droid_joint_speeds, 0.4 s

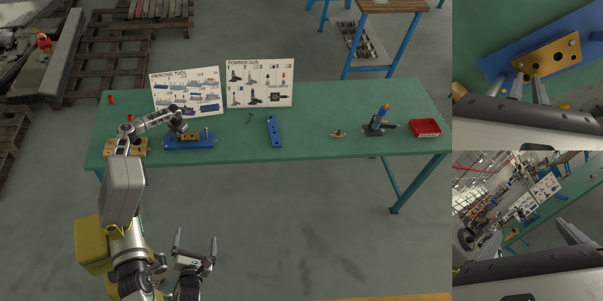R joints 25 79 29 130 -41 59 11, 288 -182 501, 37 91 -20, 83 -42 -36, 110. L joints 64 76 -73 57 90 -80 -165, 397 621 72, 1 -1 -100, 58 -81 1, 19. Torso joints 469. Base. Camera 239 -627 1518, 20 58 -79, 94 -34 -1

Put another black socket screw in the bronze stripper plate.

[0.00, 0.00, 0.00, 0.00, 0.00, 0.00, 0.00, 0.00, 0.02, 0.01, 0.01, 0.02, -0.01, -0.03, 0.01, 0.83, 0.000, 0.000, 0.000, 0.000]
